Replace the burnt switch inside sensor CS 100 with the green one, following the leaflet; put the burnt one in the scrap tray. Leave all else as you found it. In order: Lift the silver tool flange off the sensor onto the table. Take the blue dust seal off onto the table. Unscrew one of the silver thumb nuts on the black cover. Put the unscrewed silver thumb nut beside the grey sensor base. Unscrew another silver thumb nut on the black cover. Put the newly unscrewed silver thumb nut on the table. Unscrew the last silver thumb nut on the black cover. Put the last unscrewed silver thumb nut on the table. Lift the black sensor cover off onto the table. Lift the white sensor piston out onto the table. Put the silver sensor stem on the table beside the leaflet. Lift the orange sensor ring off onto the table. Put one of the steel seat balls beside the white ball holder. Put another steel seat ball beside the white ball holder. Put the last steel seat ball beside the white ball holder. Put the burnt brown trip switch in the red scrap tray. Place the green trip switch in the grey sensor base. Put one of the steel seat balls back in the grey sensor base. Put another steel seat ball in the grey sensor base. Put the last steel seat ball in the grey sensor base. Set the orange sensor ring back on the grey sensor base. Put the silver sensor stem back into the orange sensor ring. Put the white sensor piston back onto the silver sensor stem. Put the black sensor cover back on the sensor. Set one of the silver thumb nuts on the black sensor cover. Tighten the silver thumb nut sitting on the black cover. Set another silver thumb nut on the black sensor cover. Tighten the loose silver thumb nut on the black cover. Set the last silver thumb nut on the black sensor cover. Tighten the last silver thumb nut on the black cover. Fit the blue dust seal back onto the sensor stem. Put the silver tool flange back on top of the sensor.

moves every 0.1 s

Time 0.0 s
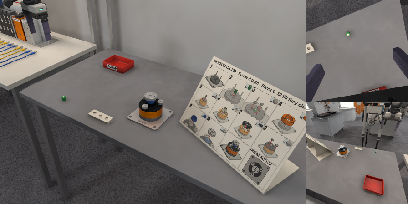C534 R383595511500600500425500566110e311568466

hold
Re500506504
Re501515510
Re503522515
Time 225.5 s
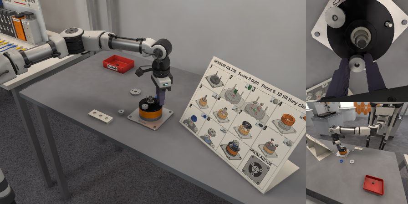C534 R505654476500600500470500596024e419597502

hold
R500501501500523500500
R500501501500545500500e500500500
R500501501500557500500
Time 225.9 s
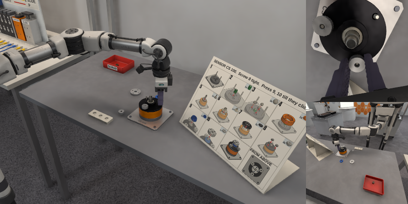C534 R505654476500600500509500600024e419597502

R500501501500554500514
R500501501500536500508
hold
hold
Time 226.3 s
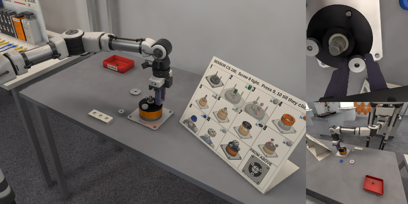C534 R505654476500600500549500587027e419598503

hold
hold
R501499499500501500500
R506500495500507500500e504496494
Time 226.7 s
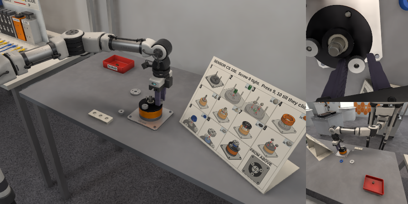C534 R505654477500600500549500587032e419598503

R511501491500513500500
R514501489500517500500
R515502492500516500500
R520501508500511500500
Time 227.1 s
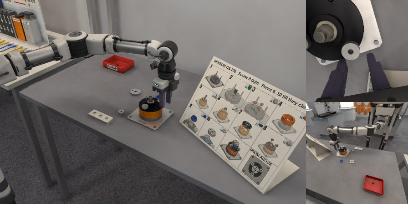C534 R511654473500600500567500574032e423598497

R521500525
R503500537
R481500537e479497528
R474499523
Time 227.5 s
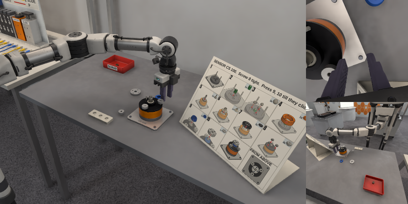C534 R510654487500600500568500573032e423599498

R483499502
R502500488
R515501487
R519500482
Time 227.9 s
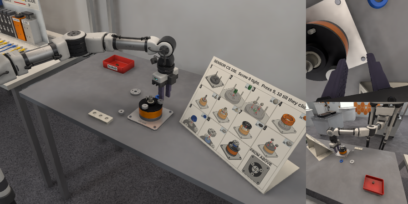C534 R511654484500600500568500573031e421599500

R516500478
R513500487
R509500499
R493500517
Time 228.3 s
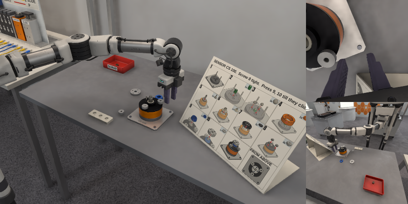C534 R516654481500600500568500573032e426599493

R477500526e477497530
R474500518e477496530
R484499500e487496515
R502500488
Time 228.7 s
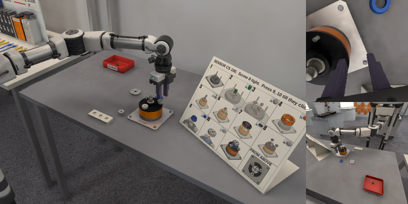C534 R508654486500600500568500573032e419598502

R515500487
R519500482
R517500477
R513500488
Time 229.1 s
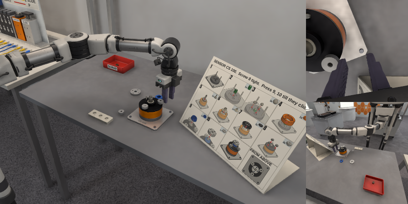C534 R514654481500600501568500573031e424599496

R508500500
R493500519
R478500526e478497529
R475500517
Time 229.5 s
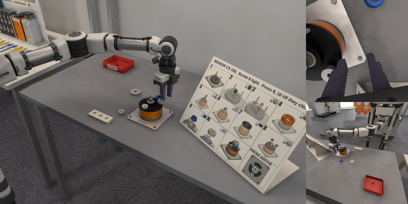C534 R510654487500600500568500573032e422599499

R484499499
R502500488
R515501487
R519501482
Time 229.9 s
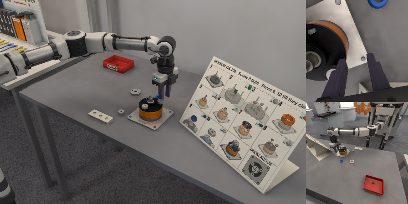C534 R511654484500600500568500573031e421599500

R517501478
R513500487
R508500500
R493500519e490498512
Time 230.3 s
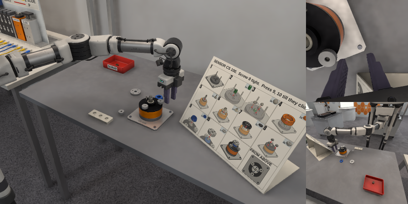C534 R516654481500600500568500573032e426599493

R478501527e478497529
R475500517
R484499499
R502499488
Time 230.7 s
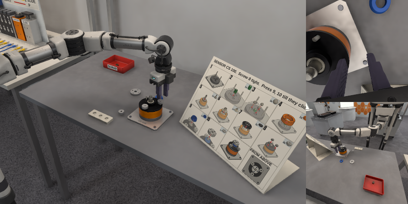C534 R508654486500600500568500573032e419598502

R514500487
R519501482
R517501478
R514501487
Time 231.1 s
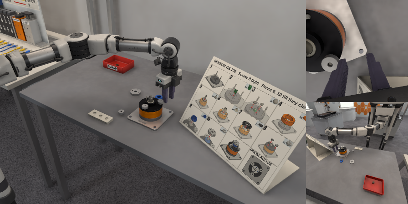C534 R514654481500600501568500573031e424599496

R508500499
R493500518e490498512
R477500527e478497530
R475500518e475497530
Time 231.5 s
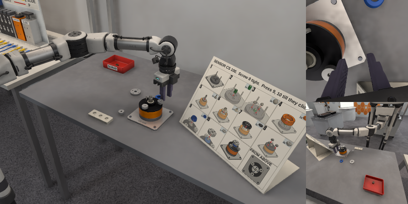C534 R510654487500600500568500573032e422599499

R484500499
R502500488
R514500487
R519500482
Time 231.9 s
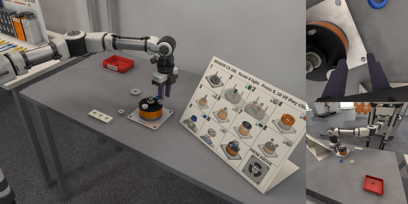C534 R511654484500600500568500573032e421599500

R517500478
R514500486
R509500499
R493500517e491497511
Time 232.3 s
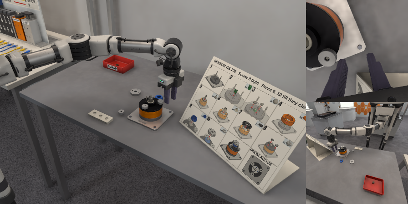C534 R516654481500600500568500573032e426599493

R477500527
R475500518
R484499500
R502500488
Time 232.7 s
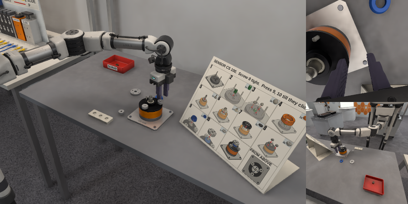C534 R508654486500600500568500573032e419598502

R514500487
R519500482
R517500477
R514500487
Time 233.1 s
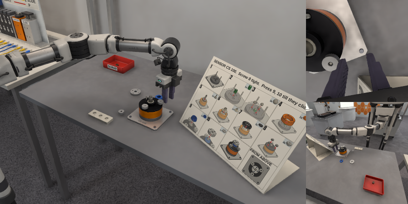C534 R514654482500600501568500573031e424599496

R511500498
R507500506
hold
hold
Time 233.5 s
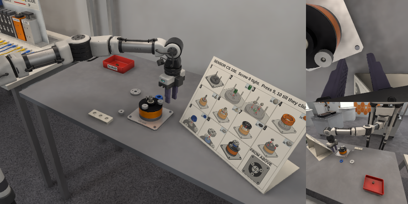C534 R517654481500600500568500573032e427600492

hold
R486500513e486495519
R474500523
R473499518
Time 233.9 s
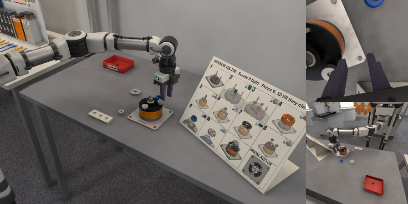C534 R510654487500600500568500573032e422598498

R484499500
R501500489
R514501487
R519501482
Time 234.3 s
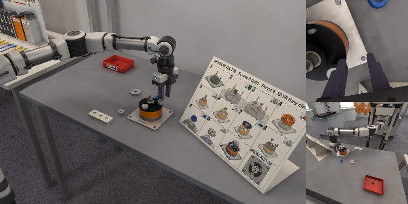C534 R511654484500600500568500573031e421598500

R517501478
R513501487
R508501500
R496500516
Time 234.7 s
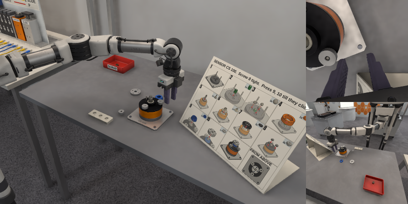C534 R516654481500600500568500573032e426599493

R484500522e482498523
R481500514e483496523
R489499500
R505500485
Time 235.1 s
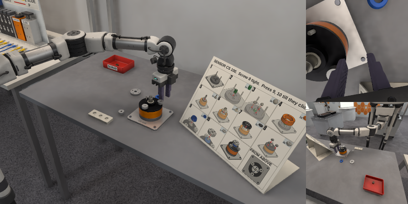C534 R510654485500600500568500573032e421598500

R517500480
R518500485
R510500498
R495500513
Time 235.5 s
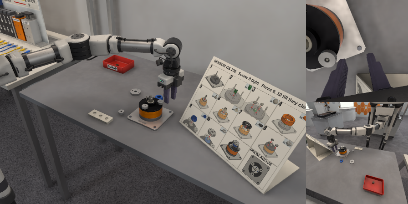C534 R516654481500600500568500573032e426599493

R484500519
R483500512
R490500499e492496510
R506500485
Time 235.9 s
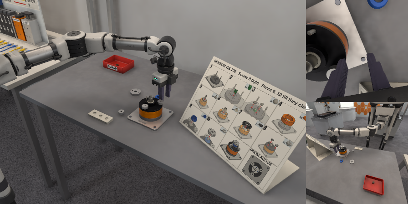C534 R510654485500600500568500573032e421599500

R517500480
R518500485
R509500498
R495500513
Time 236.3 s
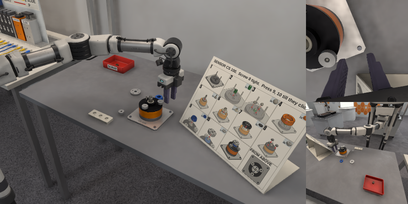C534 R515654481500600500568500573032e426599493

R484500519
R483500512
R491500498
R506500485e506496491
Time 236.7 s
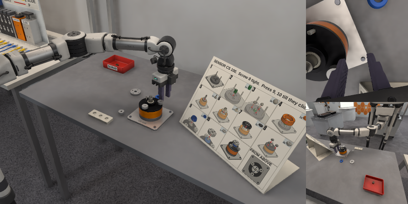C534 R510654485500600500568500573031e421599500

R517500480
R518500485
R509500498
R495500514
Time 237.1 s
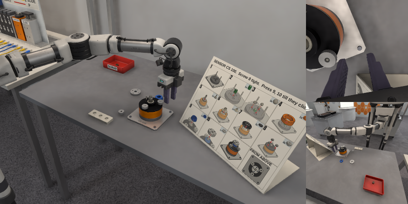C534 R515654482500600500568500573032e426599493

R484500519
R483500512
R491500498
R506500485
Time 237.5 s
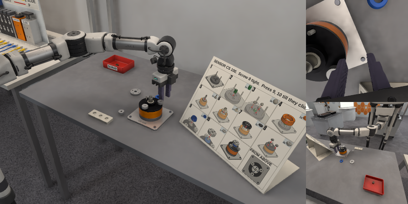C534 R510654485500600500568500573031e421599500

R517500480
R518500485
R511500494499498500500
R502500498499487499500e502497499
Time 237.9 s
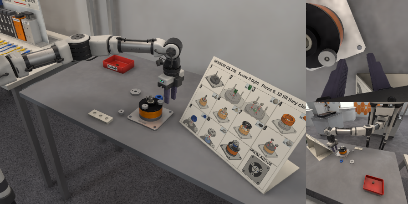C534 R516654481500600500567500575032e426599493

R495500490499474499500
R491499486500458500500
R489500488500446500500e494497509
R485500496500439500500e489494514
